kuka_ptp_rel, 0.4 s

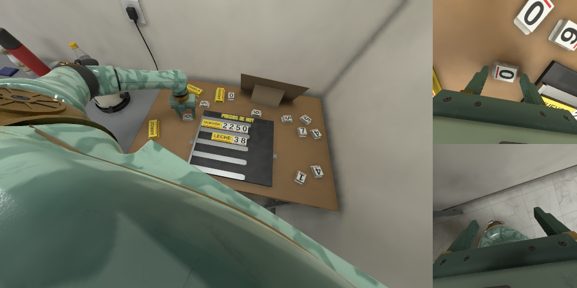R joints -27 5 -10 70 134 58 94, 55 -313 562, -3 -39 -92, -96 -23 13, 110. L joints 46 61 -69 88 91 -79 -99, 417 408 827, 0 0 -100, 53 -85 0, 63. Torso joints 398. Base. Head 32 63. Camera 100 34 1415, 39 24 -89, 53 -85 0

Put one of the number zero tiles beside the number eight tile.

L: PTP_REL {A1 -0.30, A2 -0.58, A3 -0.06, A4 -0.99, A5 -0.24, A6 0.54, A7 -0.61}
L: GRIP(2.1)
